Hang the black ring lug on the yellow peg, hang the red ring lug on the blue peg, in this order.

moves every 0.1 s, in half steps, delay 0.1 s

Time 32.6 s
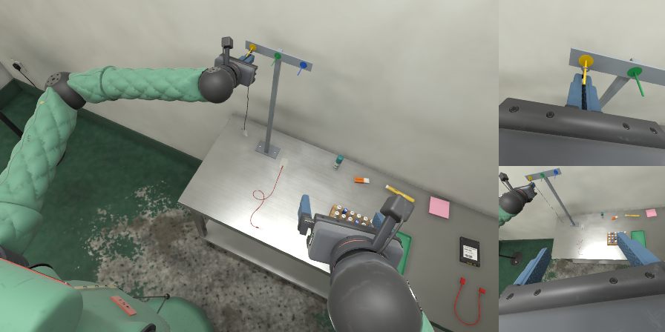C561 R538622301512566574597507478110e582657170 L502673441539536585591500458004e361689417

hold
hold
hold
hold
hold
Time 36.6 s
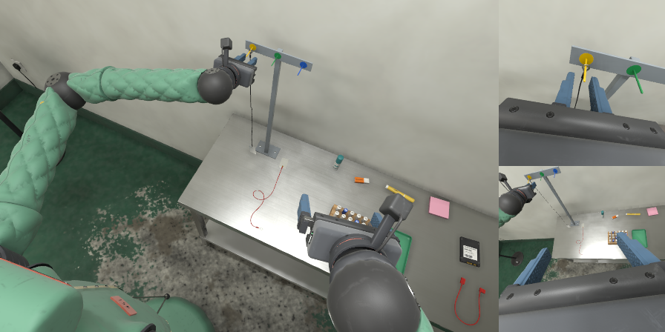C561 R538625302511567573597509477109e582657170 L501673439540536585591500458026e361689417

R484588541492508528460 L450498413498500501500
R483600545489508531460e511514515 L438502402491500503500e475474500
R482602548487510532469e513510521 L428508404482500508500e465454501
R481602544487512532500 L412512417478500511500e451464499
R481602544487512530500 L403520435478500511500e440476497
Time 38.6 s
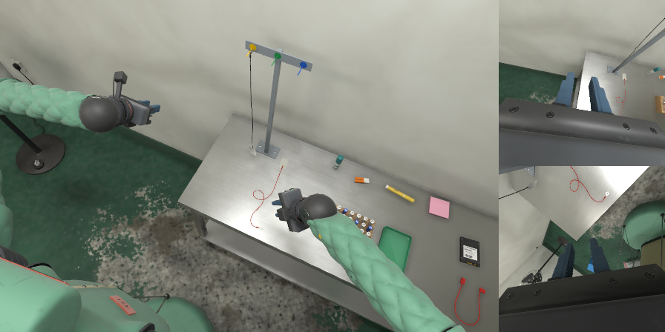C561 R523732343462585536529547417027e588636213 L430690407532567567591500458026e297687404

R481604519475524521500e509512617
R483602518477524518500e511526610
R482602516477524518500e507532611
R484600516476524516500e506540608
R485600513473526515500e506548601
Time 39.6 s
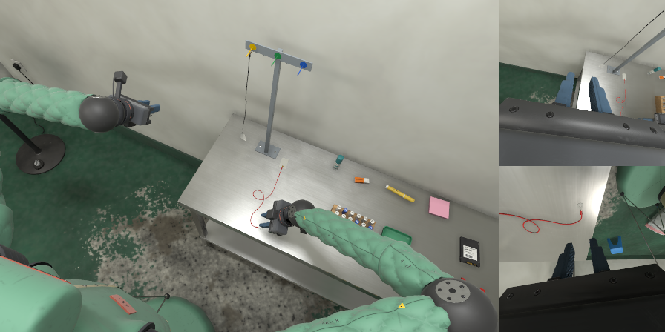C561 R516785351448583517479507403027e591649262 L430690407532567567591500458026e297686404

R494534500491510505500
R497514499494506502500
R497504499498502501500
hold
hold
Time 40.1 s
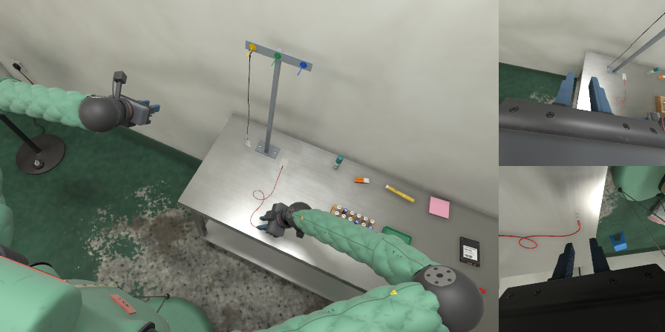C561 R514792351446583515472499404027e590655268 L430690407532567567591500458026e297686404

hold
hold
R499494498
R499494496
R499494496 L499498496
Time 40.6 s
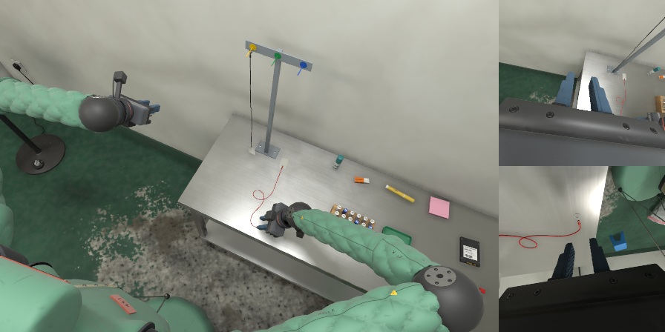C561 R514791351446583515472500404027e590655268 L430690407532567567591500458026e297686404

hold
L499498498
hold
hold
hold
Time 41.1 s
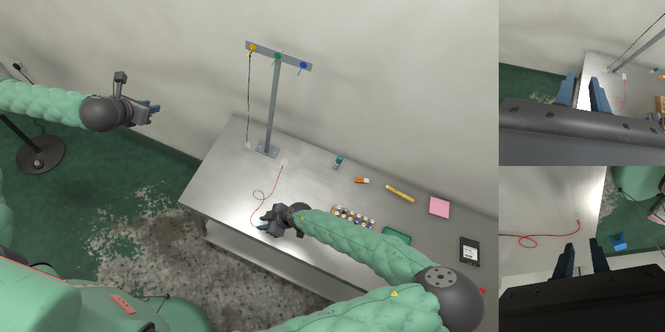C561 R514791351446583515472500404027e590654268 L430690407532567567591500458026e297686404

hold
hold
hold
hold
hold
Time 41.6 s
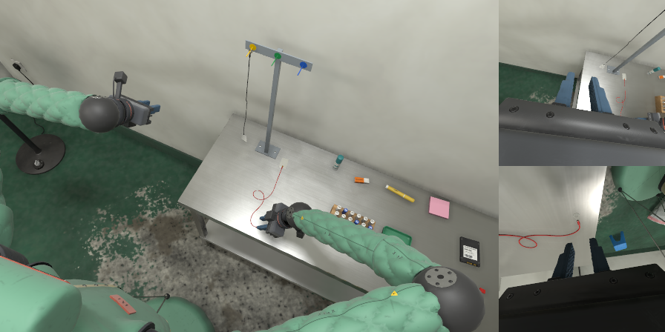C561 R514791351446583515472500404027e590654268 L430690407532567567591500458026e297686404

hold
hold
hold
hold
hold
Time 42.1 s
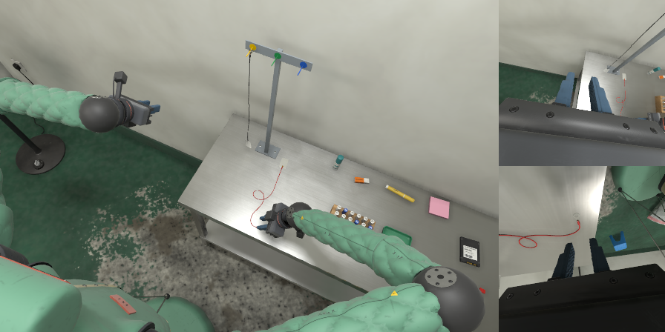C561 R514791351446583515472500404027e590654268 L430690407532567567591500458026e297686404

hold
hold
hold
hold
hold
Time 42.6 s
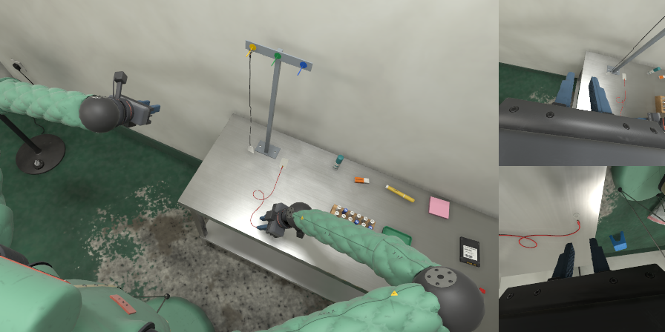C561 R514791351446583515472500404027e590654268 L430690407532567567591500458026e297686404

hold
hold
hold
hold
hold
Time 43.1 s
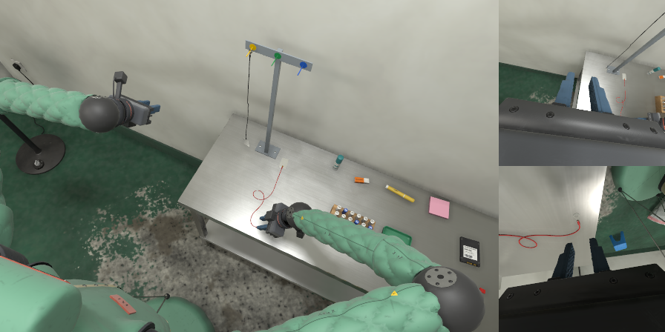C561 R514791351446583515472500404027e590654268 L430690407532567567591500458026e297686404

R497502499
R494510500e502522514
R488522502
R484530503e490518545
R484536503e478504566
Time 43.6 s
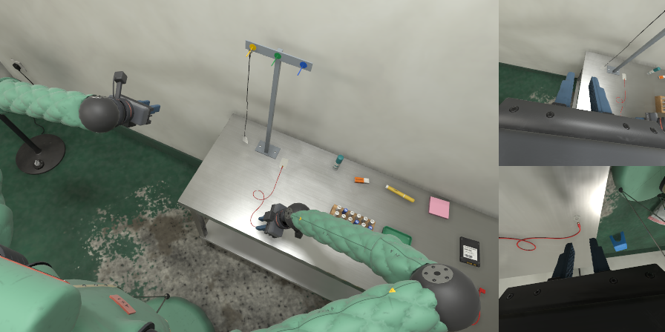C561 R513795352446583515473500404027e590656272 L430690407532567567591500458026e297686404

R486536502e469492578
R488530502e467492574
R492524501e472494562
R497516499e479500545
R501510497e485502532
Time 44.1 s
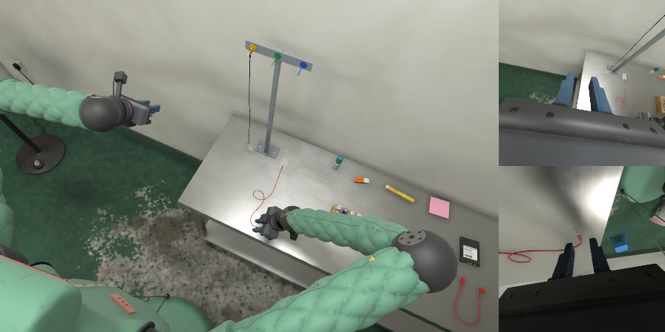C561 R510803352446583515472500404027e584653285 L430690407532567567591499458026e297687404

R501504497e494506519
Re497508511
hold
hold
hold
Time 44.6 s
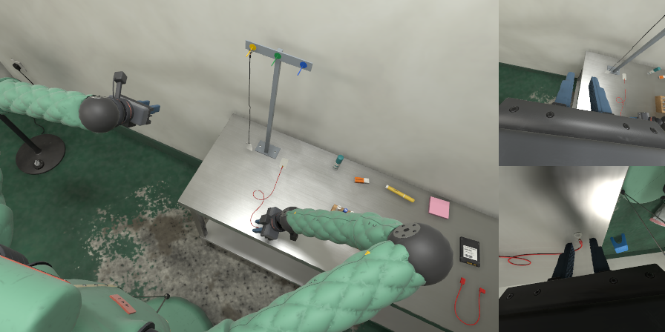C561 R511804352446583515472500404027e582652288 L430690407532567567591499458026e297686404

hold
hold
hold
hold
hold
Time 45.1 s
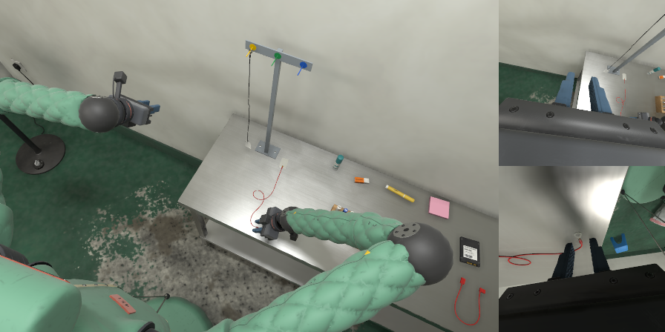C561 R511804352446583515472500404027e582652288 L430690407532567567591499458026e297686404

hold
hold
hold
R497498499501502497500
R497500499
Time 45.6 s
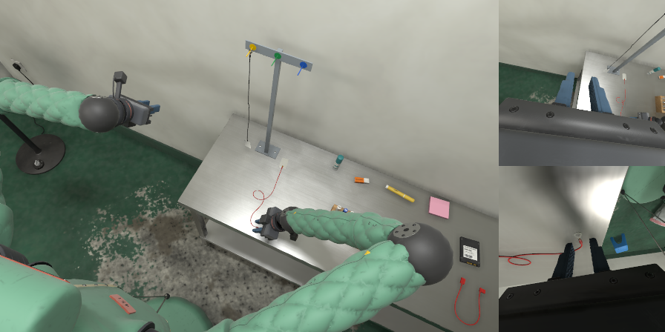C561 R510804352447583516472500404027e582652289 L430690407532567567591500458026e297686404

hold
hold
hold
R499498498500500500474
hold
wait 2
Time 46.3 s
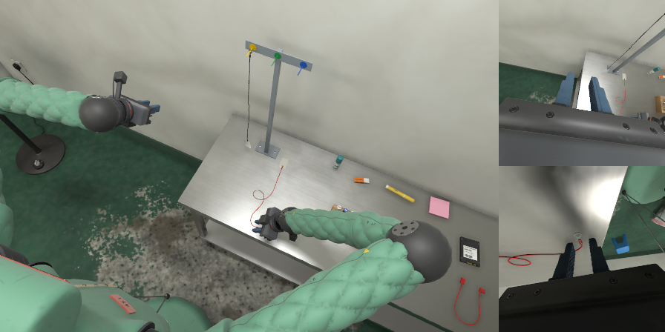C561 R510805352447583516472500404014e581652289 L430690407532567567591499458026e297686404

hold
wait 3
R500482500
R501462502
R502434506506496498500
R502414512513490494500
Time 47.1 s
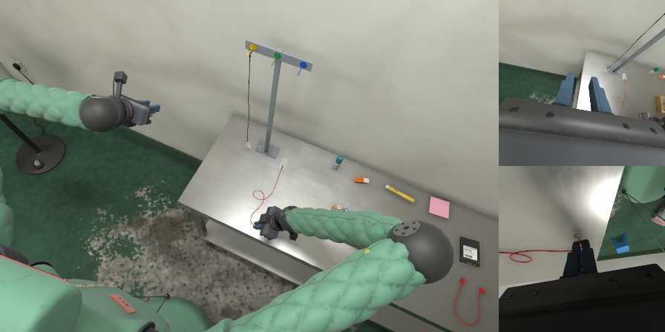C561 R510801353447583516471500404004e581649288 L430690407532567567591500458026e297686404

R505398522520484489500
R506394532523480488500
R511394539525480486500
R513396546525480486500
R512400551524480484500
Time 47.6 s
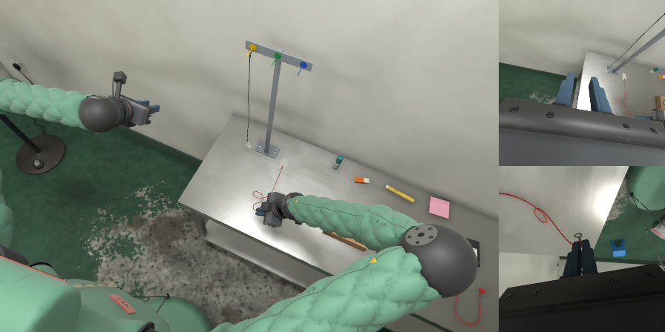C561 R512777359452584524485519403004e576629280 L430690407532567567591499458026e297686404

R514398554525480481500
R516400554525482481500
R516398556525482479500e480460479
R516400554525482479500e490472476
R516402554526482477500e496482474
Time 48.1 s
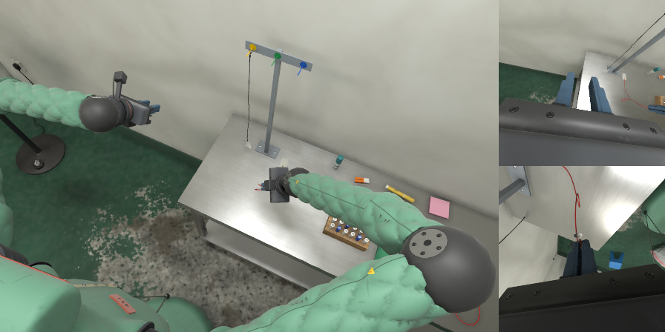C561 R516752374461585534507540409004e569613272 L430690407532567567591499458026e297686404

R515404552526484477500e499488477
R515404552525484475500e501492477
R516406547525484473500e500492481
R514410542524486471500e503496484
R513410540524486471500e500494487
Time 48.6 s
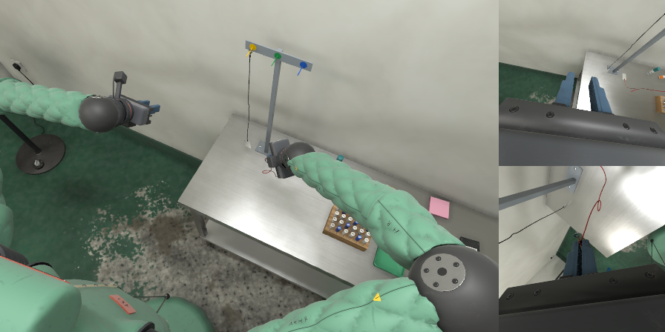C561 R521726388474583549533555424004e567605262 L430690407532567567591499458026e297686404

R512414536522486472500e496492493
R511420532522488470500e496494495
R510420530521490468500e501498496
R511426526519490468500e508508498
R510430524519490468500e514516498
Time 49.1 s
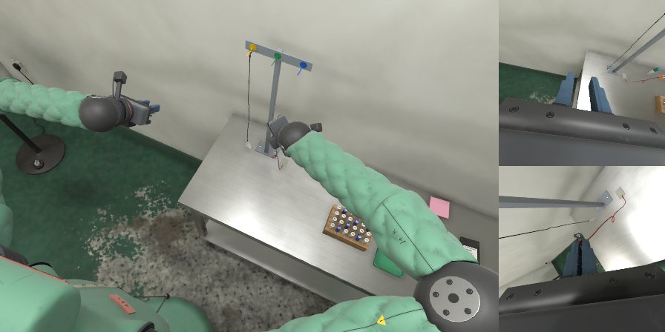C561 R523707397488578561554557438004e565602257 L430690407532567567591499458026e297686404

R511434522518490467500e515518501
R511436520518492465500e514518504
R510440518518494465500e513520508
R509446514516496465500e514522512
R509450514516496465500e518526515
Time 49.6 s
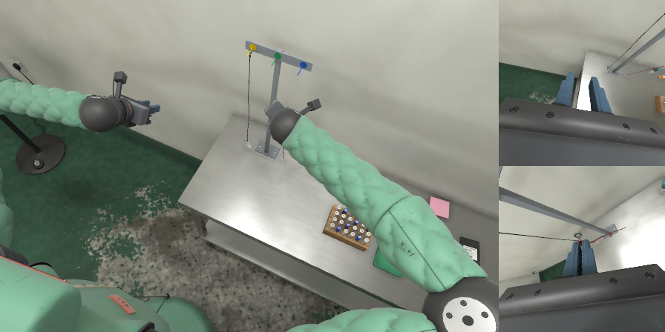C561 R526690403505569573574546451004e569605254 L430690407532567567591499458026e297687404

R509452514515496463500e517528520
R511458513515498463500e517530526
R511462513513498464500e514528529
R511466513513500462500e504518532
R511470513513502462500e504518537
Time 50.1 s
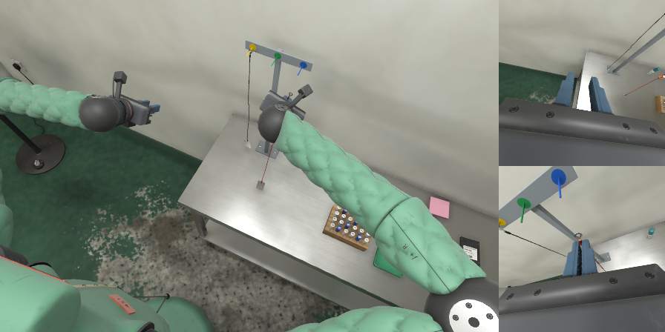C561 R529678408524553581588524458004e573612256 L430690407532567567591499458026e297687404

R508474512512502465500e506522538
R508478512508502468500e500516540
R511484515506502475500e491504537
R513484519505502484500e488500535
R511488520503502491500e498510532
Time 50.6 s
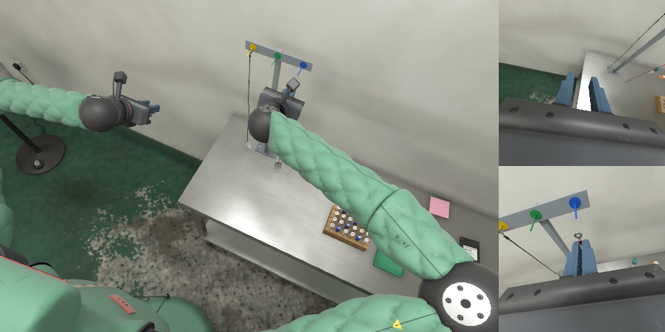C561 R532673412538538584591502458004e572613262 L430690407532567567591499458026e297687404

R509494516e507520527
R507496508e507518521
R504496501
hold
hold
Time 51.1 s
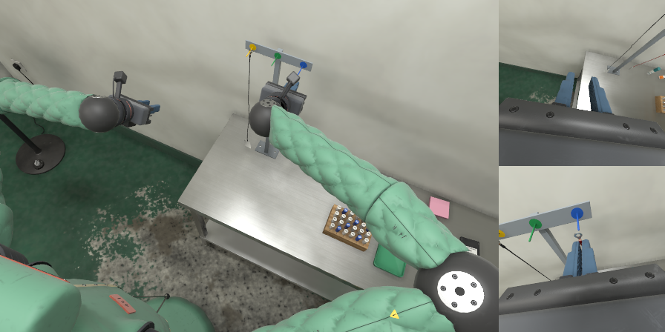C561 R534672415540536584590500457004e573615264 L430690407532567567591499458026e297686404

hold
hold
hold
hold
hold
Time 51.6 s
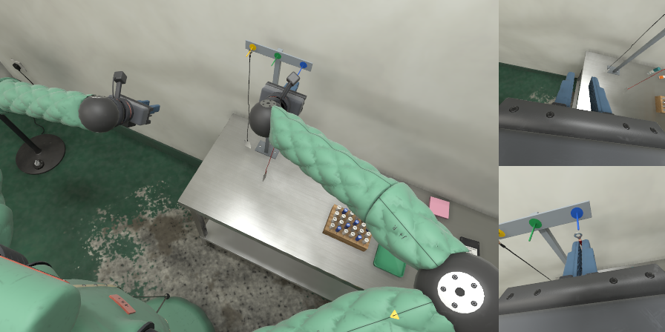C561 R534673415540536584590500457004e573615264 L430690407532567567591499458026e297686404

hold
hold
hold
hold
hold
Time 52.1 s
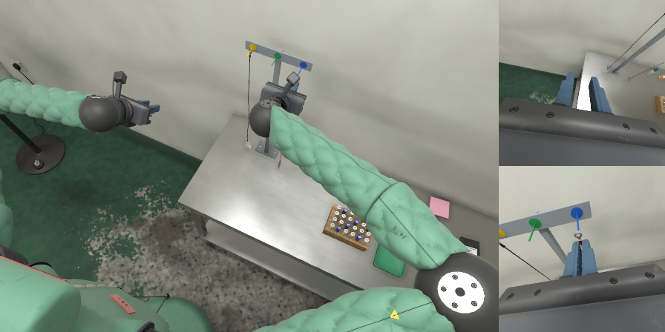C561 R534673415540536584590500457004e573615264 L430690407532567567591499458026e297686404

hold
hold
hold
hold
hold
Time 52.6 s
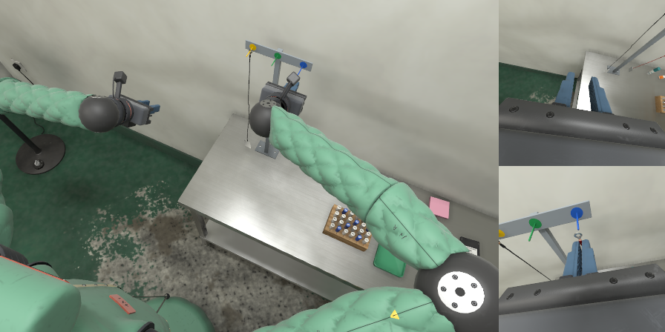C561 R534673415540536584590500457004e573615264 L430690407532567567591499458026e297686404

hold
hold
hold
hold
hold
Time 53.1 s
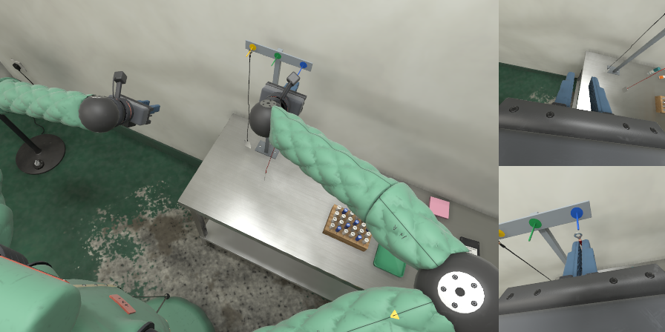C561 R534673415540536584590500457004e573615264 L430690407532567567591499458026e297686404

hold
hold
hold
hold
hold
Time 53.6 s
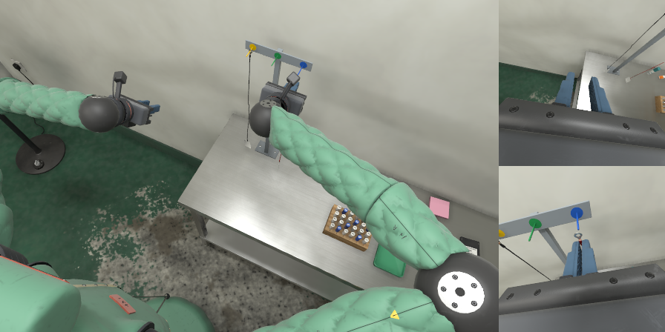C561 R534673415540536584590500457004e573615264 L430690407532567567591499458026e297686404

hold
hold
hold
hold
hold
